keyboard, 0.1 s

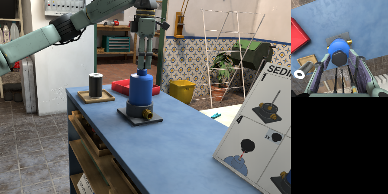R 0 163 878, 0 100 0, 21 0 -98, 52. Base. Camera 371, 2 32 95, 100 -7 0

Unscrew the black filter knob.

> e1 x23
